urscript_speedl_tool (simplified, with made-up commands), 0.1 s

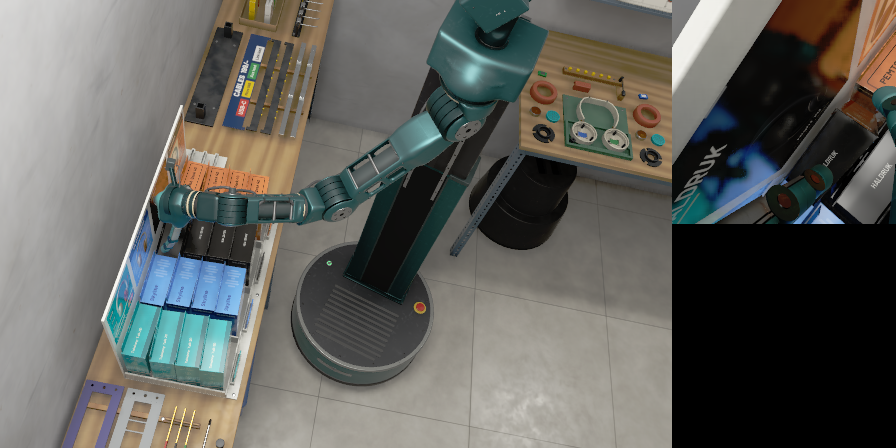R -214 1339 800, -49 82 30, 86 52 -2, 122, tips 0 35 135, 75 43 151, -75 43 152. Base. Camera 1594, 13 85 51, 99 -15 0

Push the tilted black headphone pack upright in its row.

speedl(in_tool([-0.031, 0.031, 0.048, -0.02, 0.18, -0.07]), a=5)
rq_move(44)
set_thumb([0.000, 0.000, 0.000])
set_index([0.000, 0.000, 0.000])
set_middle([0.000, 0.000, 0.000])
set_base([0.000, 0.000, 0.00])
